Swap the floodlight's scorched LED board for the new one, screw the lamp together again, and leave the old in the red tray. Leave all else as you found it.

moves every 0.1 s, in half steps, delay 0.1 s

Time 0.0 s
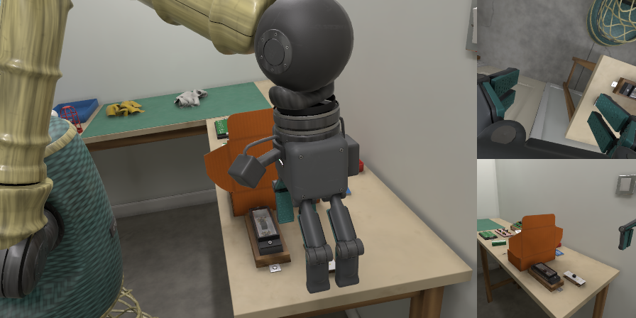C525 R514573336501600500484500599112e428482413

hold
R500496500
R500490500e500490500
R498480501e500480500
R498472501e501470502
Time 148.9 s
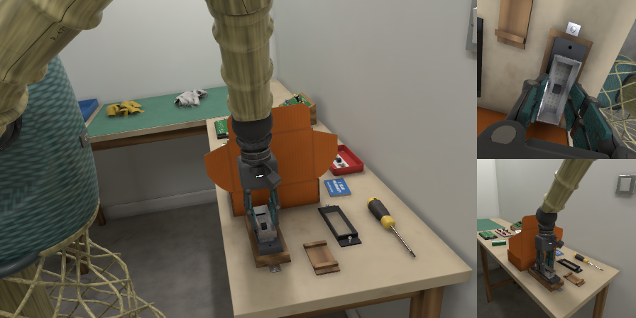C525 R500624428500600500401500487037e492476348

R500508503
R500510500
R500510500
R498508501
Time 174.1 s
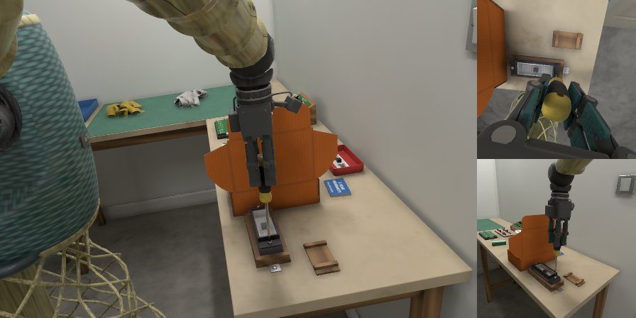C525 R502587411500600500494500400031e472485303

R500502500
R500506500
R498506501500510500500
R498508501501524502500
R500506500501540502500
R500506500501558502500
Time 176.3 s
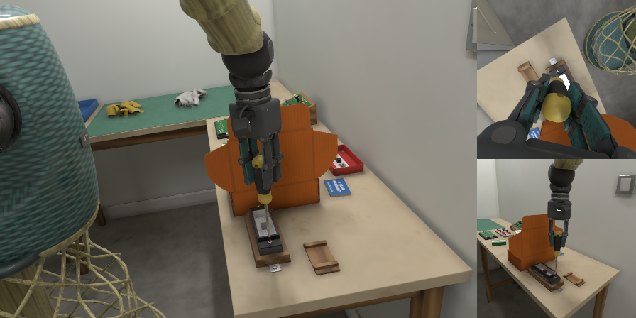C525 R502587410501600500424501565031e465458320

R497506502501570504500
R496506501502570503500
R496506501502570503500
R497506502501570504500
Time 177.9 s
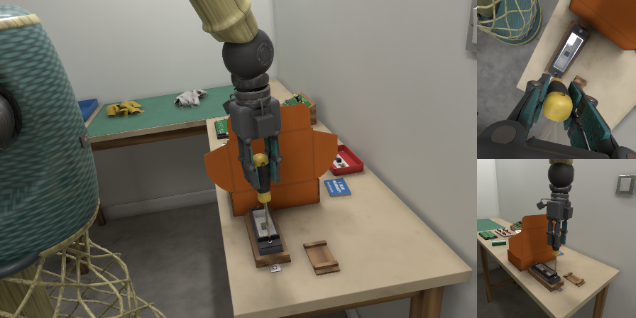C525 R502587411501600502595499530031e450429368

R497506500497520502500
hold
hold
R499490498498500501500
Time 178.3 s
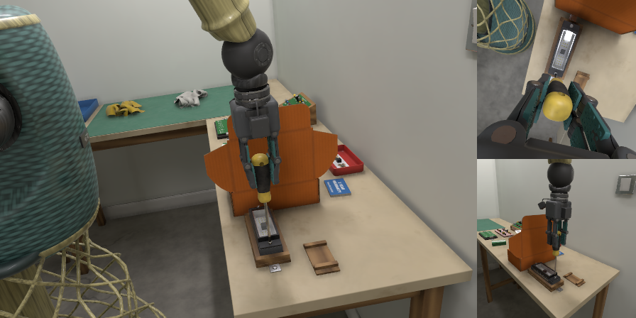C525 R502587411501600501599498515031e449427374

R499484498497502502500
R500486500
R498494501500492500500
R498500501500456500500
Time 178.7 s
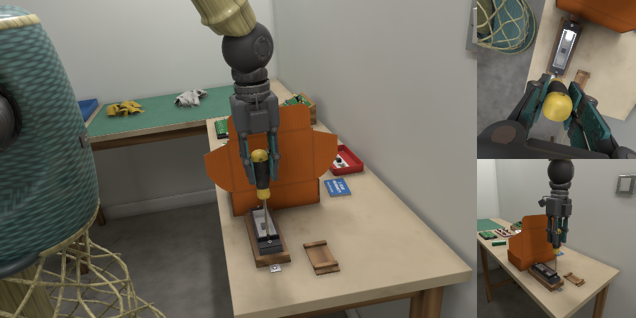C525 R502584411500600500599500515031e447426374

R500500500500416500500e521520427
R500500500500400500500
R499500498502398499500e526534408
R498500501502396499500
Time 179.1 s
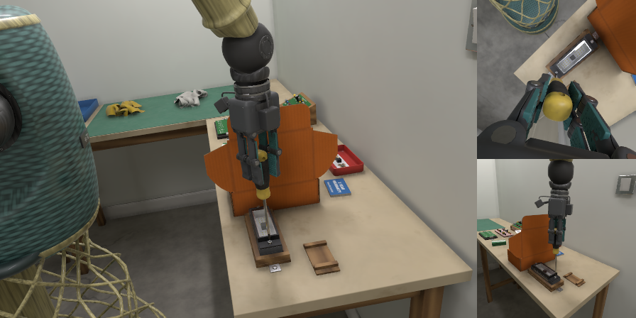C525 R502585411500600500571500570031e450430362

R498500501500396500500e526544410
R500500500500398500500e527548415
R500500500502398499500e527550418
R497500500500398497500e524552425
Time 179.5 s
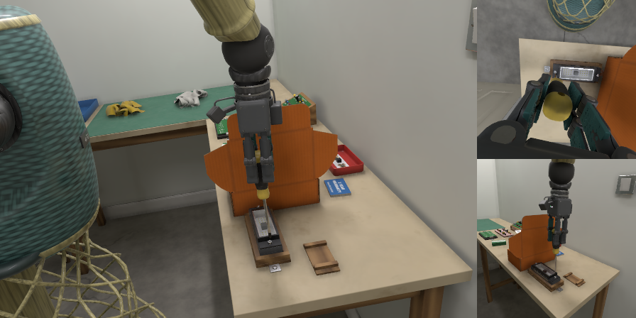C525 R502585411500600500499500600031e456439342

R497500500499398498500
R498498501499396498500e522554437
R500500503500396500500
R500500500500396500500e517552448
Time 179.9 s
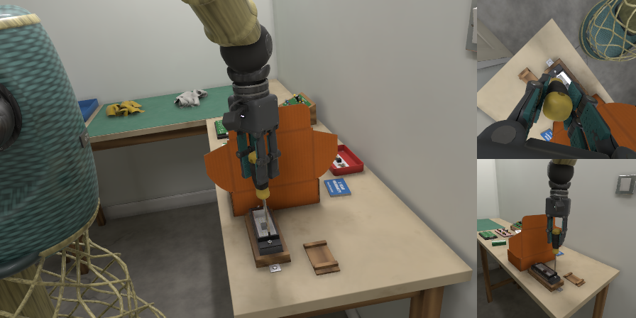C525 R501585411500600500428500569031e461451326

R500500500502398499500
R497500500502398499500e514548456
R498500501499396498500e516546462
R498500501499396498500
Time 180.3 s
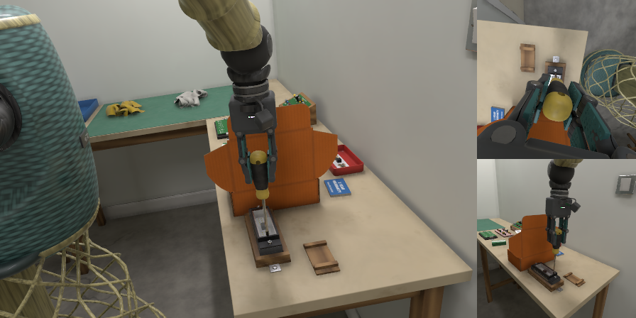C525 R501585411500600500400500497031e465462316

R500500500500396500500e511542469
R498498501502398499500
R498500501500398497500e509538475
R498500501499396498500
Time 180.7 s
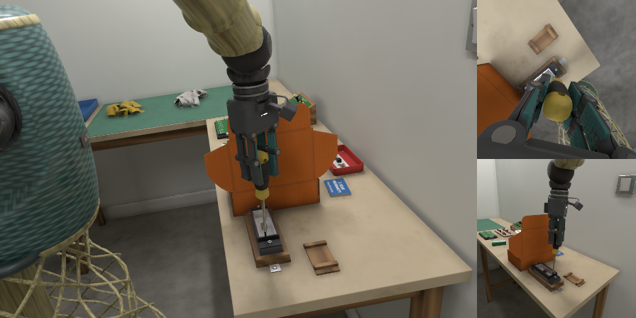C525 R501585411500600501432501426031e468471309

R500500500500396500500e509534480
R501498502500396500500
R500500500499402498500e508530484
R498500501499434498500
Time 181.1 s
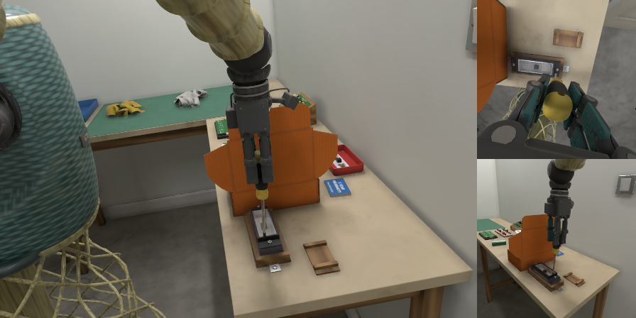C525 R501585411500600500505500400031e470478305

R498500501500468500500
hold
R500500500500498500500
R500500500
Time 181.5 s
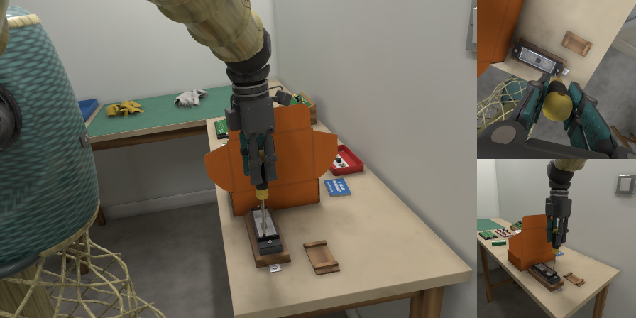C525 R501585411500600500528500404031e470481304

hold
hold
R503500500
R506500501
R508502501
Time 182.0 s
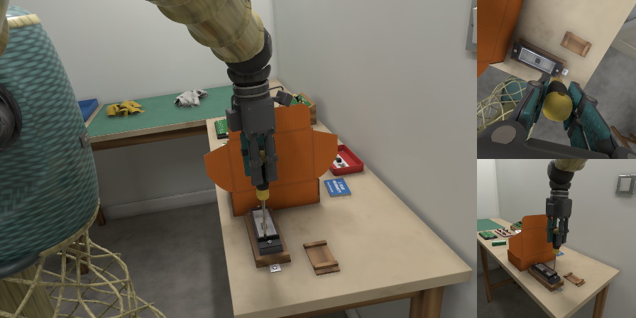C525 R502585410500600500528500404031e470481304

R511502501
R508504501
R503508500
R500510500
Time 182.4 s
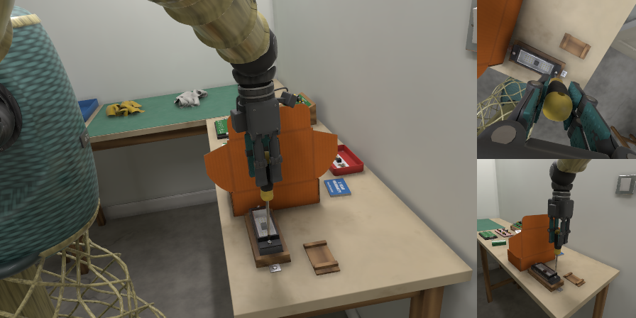C525 R504586411500600500528500404031e471481304

R498510501
R500510503
R500498500
R500498500
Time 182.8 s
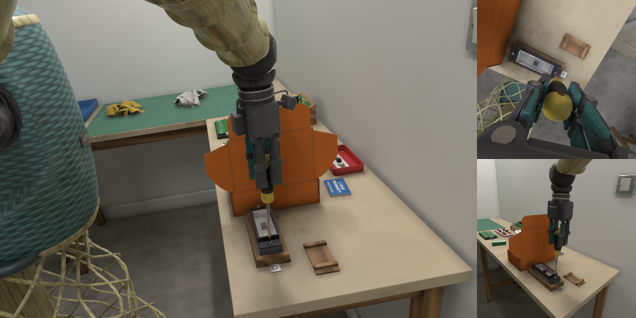C525 R503587411500600500528500404031e472481305

hold
hold
hold
hold
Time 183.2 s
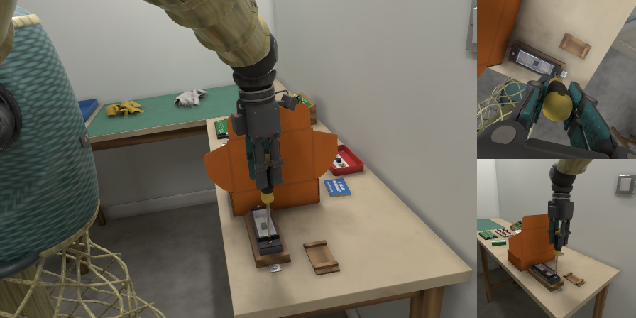C525 R504587411500600500528500404031e472481305

R500500500
R498504501
R498506501500502500500
R497508500500514500500
R499508498501530502500
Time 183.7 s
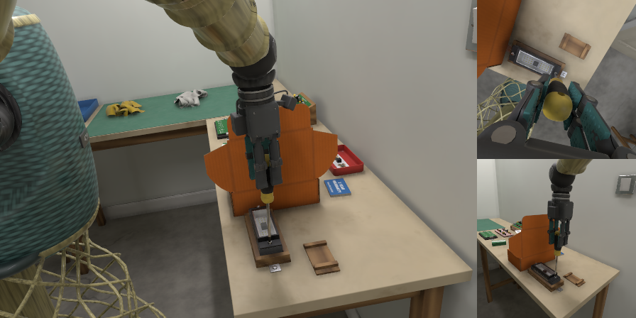C525 R503587411501600500526500403031e472481305

R499506498501548502500
R498506497501564502500
R496506498501570502500
R496506498501570502500
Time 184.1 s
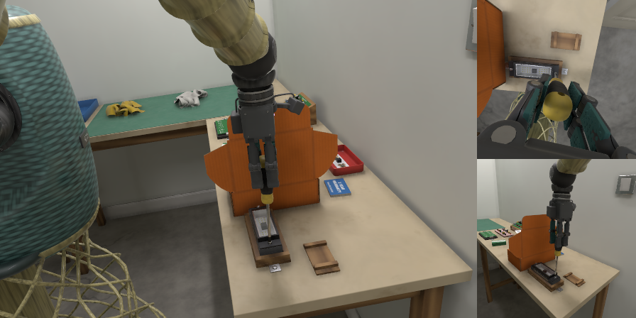C525 R503587410501600500486500401031e470478306

R497506500500570503500
R497506500500572503500
R494506499501572502500
R494506499501570502500
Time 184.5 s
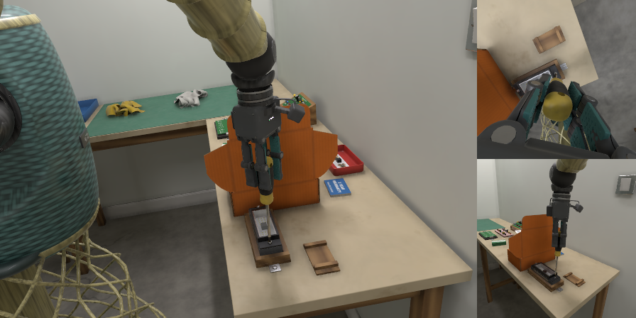C525 R503587409501600500438500422031e469471310

R494506499501570502500
R496506501500570503500
R496506501500570503500
R496506501501570502500
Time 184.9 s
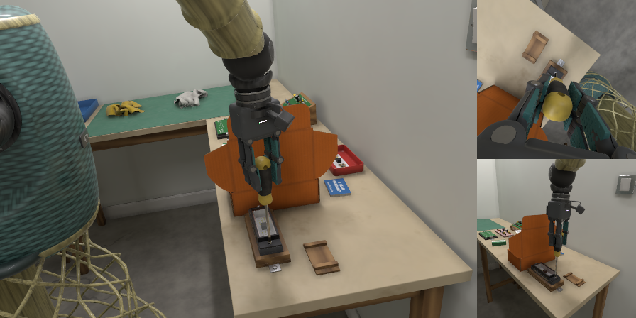C525 R502587409501600500407501464031e466464314

R494506502501572502500
R497506502500572503500
R497506502500570503500
R497506502500570503500
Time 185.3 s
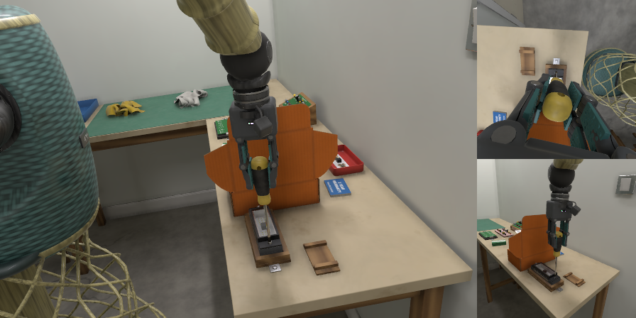C525 R502587409501600500402501517031e464456321

R495506504500572503500
R495506504500570503500
R497506502500570503500
R497506502501572504500
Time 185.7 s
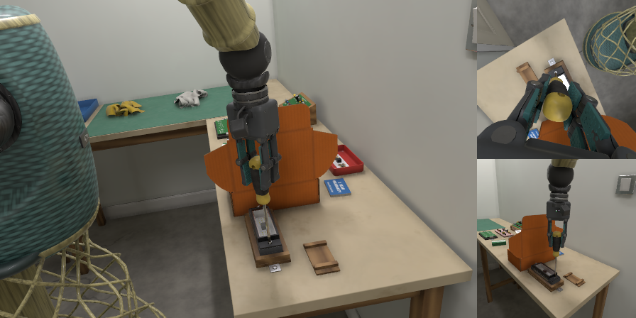C525 R501587410501600500424501565031e461447332

R497506502501572504500
R497506502500570503500
R498506504500570503500
R498506504500570503500
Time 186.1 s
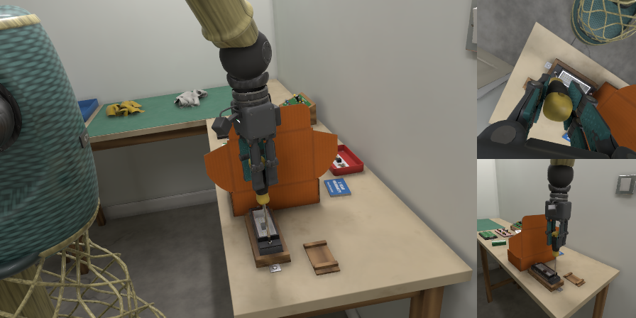C525 R501587410501600500468500595031e457439344

R498506504500572503500
R500506503500572503500
R500506503500572503500
R501506502500570503500
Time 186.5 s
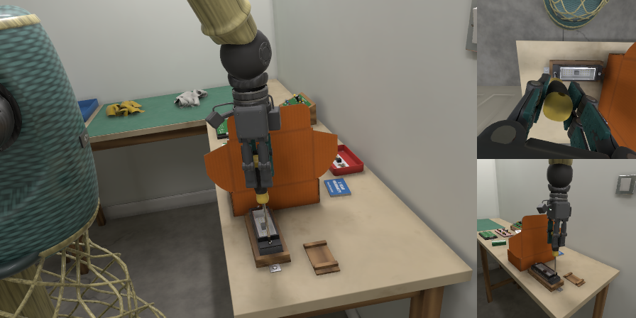C525 R501587411501600500522499598031e453432358

R501506502498570501500
R500506500498572501500
R500508500498570501500
R500506500498570501500
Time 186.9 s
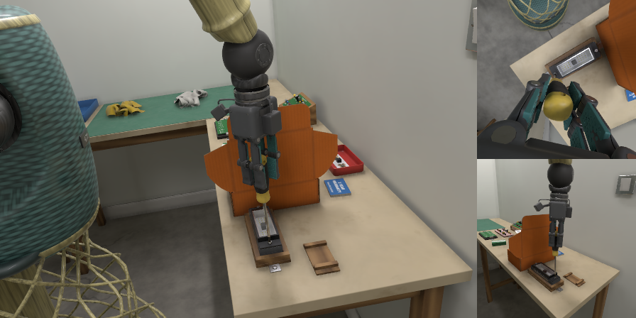C525 R502587411500600502569499573031e450428371

R502506499497572502500
R502506499497572502500
R499506498496568501500
R498506497496544501500
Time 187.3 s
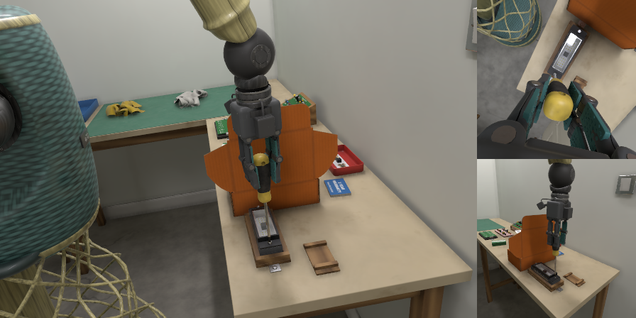C525 R503587411501600502596499528031e447426382

hold
R498506497
hold
R500498500500500500500
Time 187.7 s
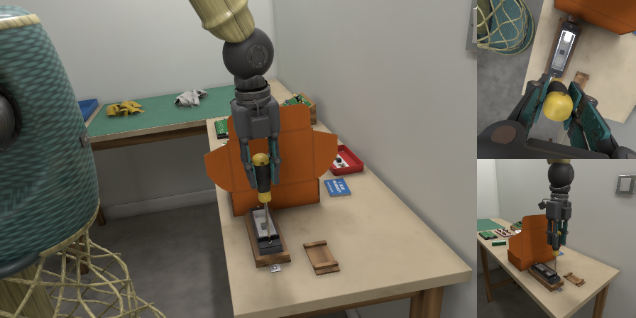C525 R503587411501600502599498515031e445426388

R500494500498500501500
R497490500497500502500
R497492500497502502500
R497494500498496501500
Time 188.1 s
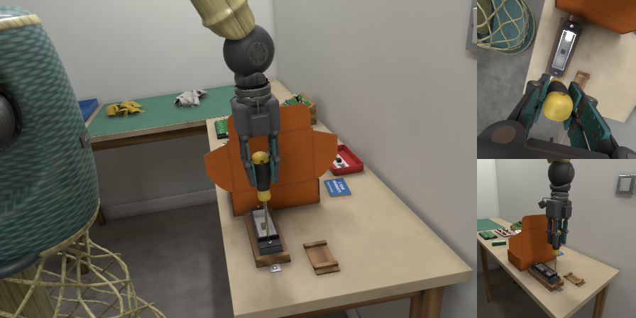C525 R502586411500600501599500515031e444425388

R500498500500460500500
R502500499502420499500
R503500498502400499500e522512419
R502500499500398500500
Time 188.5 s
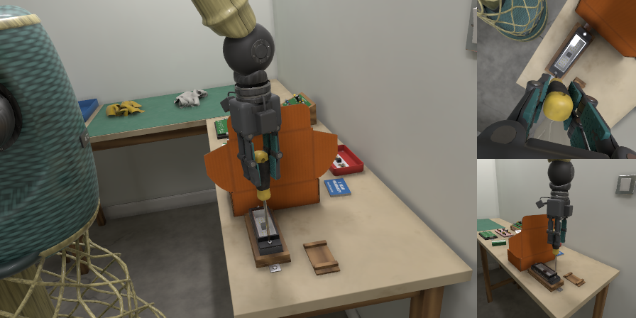C525 R502585411500600500585500553031e446426382

R501500502499396498500e526522413
R501500502500396497500
R502500499502398499500
R502500499500398500500
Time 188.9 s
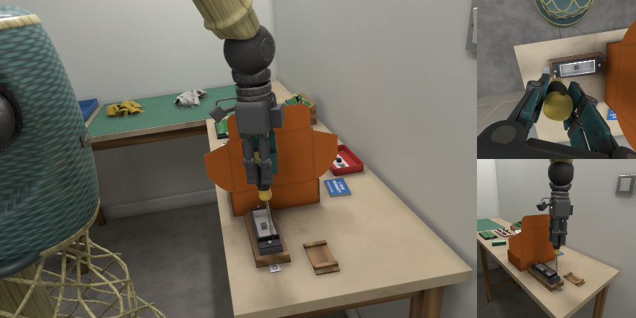C525 R503586411500600500521500598031e451430363

R500500500500398500500e526542410
R501498502502398499500
R502500499502398499500e527550415
R502500499500396497500
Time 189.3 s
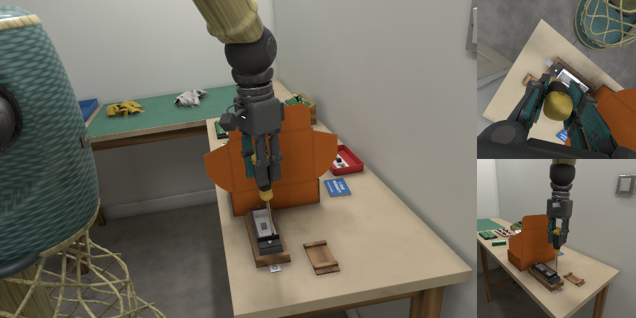C525 R503586411500600501445499583031e457439344

R501500502499396498500e524554427
R501500502499398498500
R502500499500398500500
R500500500500396500500e519554444
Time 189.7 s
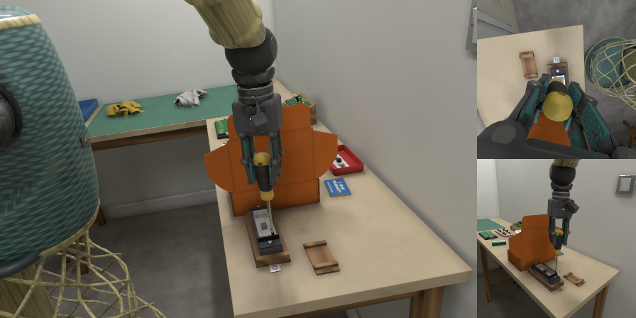C525 R503586410500600500402500519031e462450328

R500500500502398499500
R500500500502398499500e514548456
R500500500499396498500e514546463
R500500500499396498500
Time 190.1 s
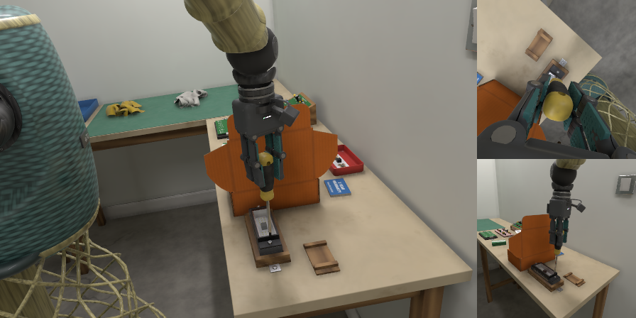C525 R504586410500600500418500443031e466462317

R501500502500396500500e512542467
R500498500502396499500
R500500500500396497500e509538473
R500500500499400498500
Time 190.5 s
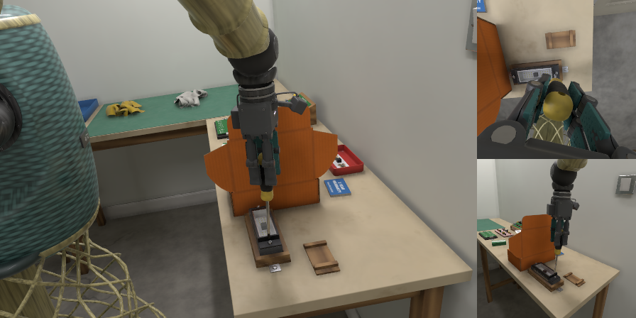C525 R504586410500600501484501401031e468471310

R500500500500430500500
R500500503500466500500
R498500501500488500500
hold
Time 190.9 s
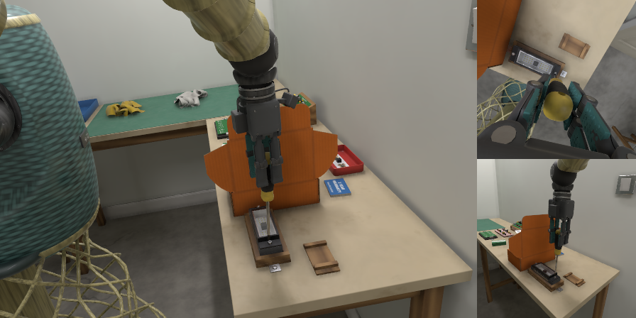C525 R504586410500600500528500404031e470476307

hold
R501500502
R504502502
R503508500e506508501
R500512500500502500500e506510501
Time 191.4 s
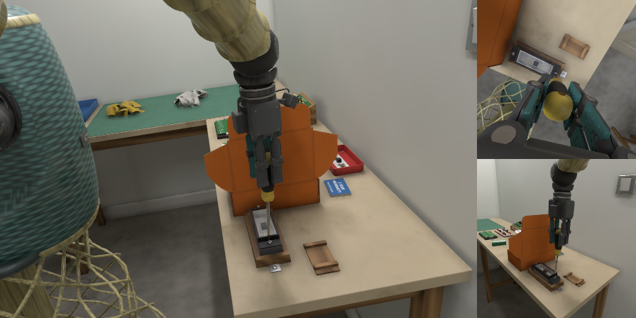C525 R504586410500600500528501404031e470476307

R500508500500512500500e502502503
R499506498500526500500e500496503
R499506498500540500500
R498506497500550500500
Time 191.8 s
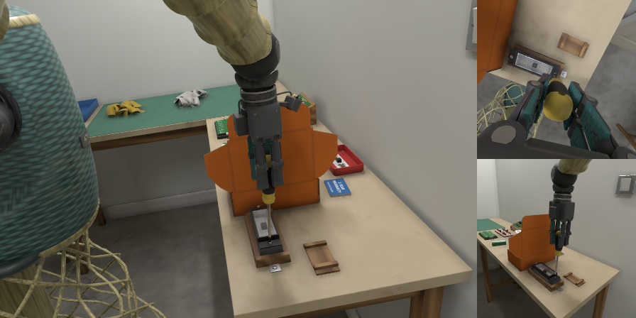C525 R504587410500600500514500401031e470475308

R498506497500554500500
R496506498500554500500e496488508
R496506498500554500500
R498506497501554502500
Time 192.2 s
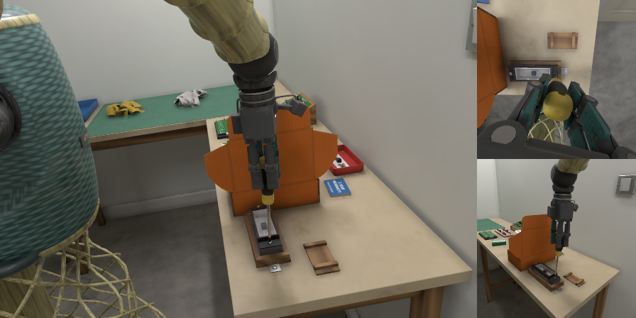C525 R504587409501600500479501402031e469472309

R496506498501554502500
R497506500498554501500e499484511
R496506501500554503500
R496506498501554502500
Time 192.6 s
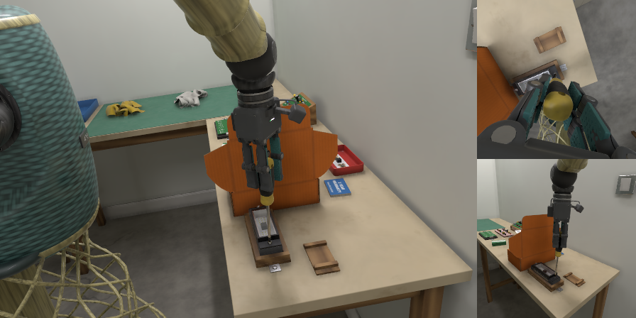C525 R503587409500600500438500422031e467468312

R494506499501554502500
R496506501501554502500
R494506502500554503500e496482518
R494506502500554500500
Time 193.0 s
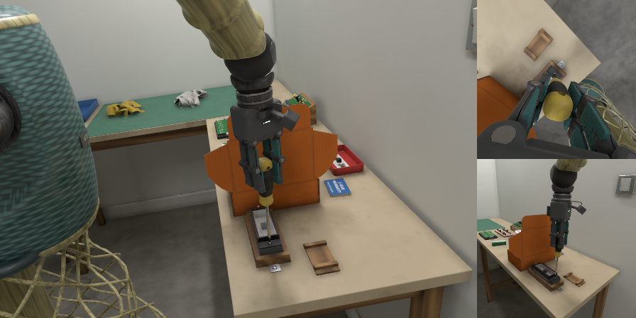C525 R503587408500600501414501448031e466463315

R494506502501554502500
R497506502501554502500e498482520
R497506502501554502500
R497506502501554502500
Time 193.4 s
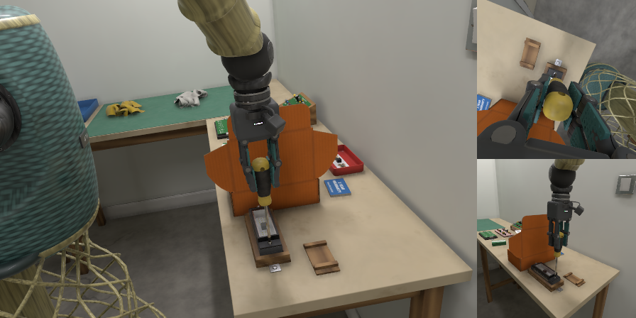C525 R502587408501600500401501487031e464458319

R495506504501554502500e497478525
R495506504501556502500
R498506504501554502500
R498506504501554502500e495480529
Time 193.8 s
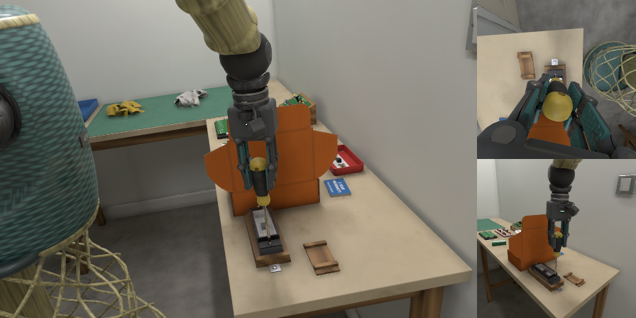C525 R501587409501600500404501528031e462452325

R498506504501554502500
R498506504501554502500
R498506504501554502500e494476538
R498506504501554502500
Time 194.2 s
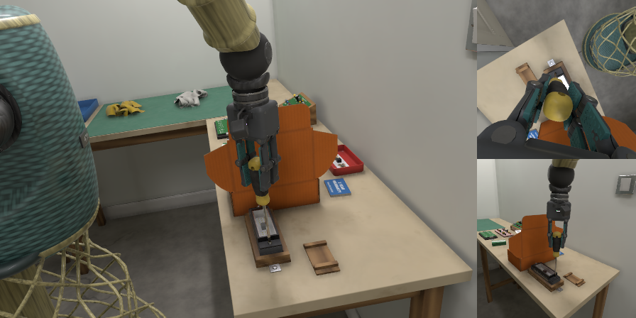C525 R501587409500600500423500564031e460447332

R498506504501554502500e494478538
R498506504501554502500
R500506503501556502500e494480541
R501506504501556502500
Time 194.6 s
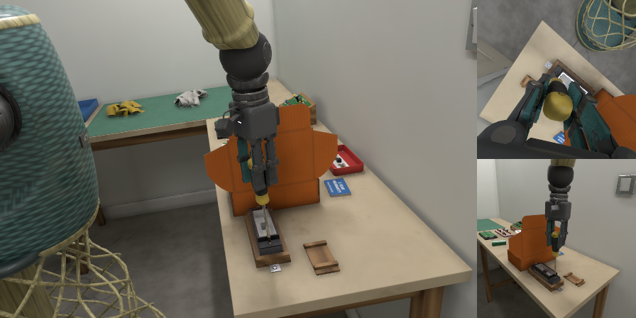C525 R501587410500600500455500589031e458441341

R501506504500554500500
R501506504500554500500e492480547
R501506504500554500500
R500506503500554500500
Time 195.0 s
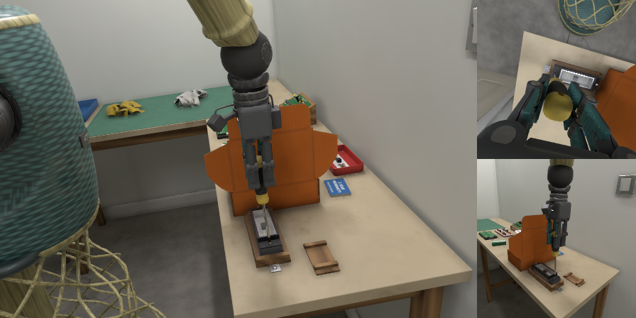C525 R501587411500600500495500600031e456436350

R501506502500554500500
R501506502500554500500
R501506502500556500500e493486546
R501506502500556500500
